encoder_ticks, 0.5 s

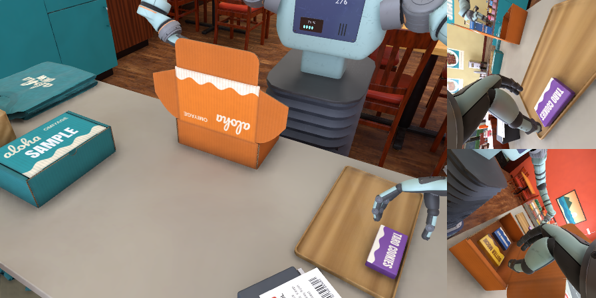R joints 36 99 -36 119 155 -57 -69, 391 -274 975, 20 18 -96, -6 98 17, 30, tips 12 18 104, 17 61 105, 3 61 105. L joints 56 63 -47 72 134 -69 -81, 598 301 888, 44 -5 -90, 11 99 0, 71, tips 12 2 104, 18 -80 105, 4 -81 105. Torso joints 232. Base. Camera 1125 189 1373, -71 -36 -60, -46 89 1
2455,3177,1638,3405,3807,1394,1260,30,12,18,104,17,61,105,3,61,105,2688,2764,1516,2868,3568,1257,1130,71,12,2,104,18,-80,105,4,-81,105,232,0,0,2048

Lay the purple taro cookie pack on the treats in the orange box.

2454,3178,1639,3406,3808,1395,1259,30,13,19,104,17,60,105,3,61,105,2650,2701,1527,2792,3552,1264,1047,71,13,2,104,18,-80,105,4,-82,105,232,0,0,2048
